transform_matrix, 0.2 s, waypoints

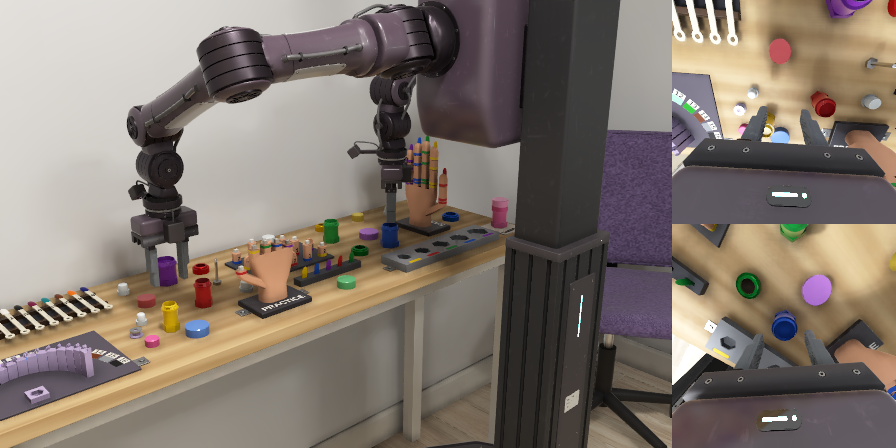R 361 -49 841, 0 0 -100, 71 -71 0, 59. L 366 525 842, 0 0 -100, -2 -100 0, 47. Base. Camera -810 1126 1364, 72 -62 -31, -65 -76 -1
right matrix: 0.708 0.706 -0.002 0.361 0.706 -0.708 0.000 -0.049 -0.002 -0.001 -1.000 0.841; gripper: 0.059
left matrix: 1.000 -0.017 0.001 0.366 -0.017 -1.000 0.001 0.525 0.001 -0.001 -1.000 0.842; gripper: 0.047
base: 0.000 0.000 0.000

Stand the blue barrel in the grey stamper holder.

right matrix: 0.708 0.706 -0.003 0.362 0.706 -0.708 0.000 -0.049 -0.002 -0.002 -1.000 0.816
left matrix: 1.000 -0.017 0.001 0.365 -0.017 -1.000 0.002 0.525 0.001 -0.002 -1.000 0.842
